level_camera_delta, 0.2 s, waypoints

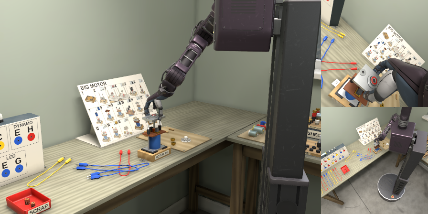R -27 426 1423, -1 100 1, -76 -1 65, 51, tips 13 9 104, 19 72 105, 5 72 105, -8 36 47, -18 35 42. Base. Camera 599, 0 26 97, 100 0 0

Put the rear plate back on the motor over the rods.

R501508499500500500485t501521497i499491500m500491499r500500500l500500500 B500500500
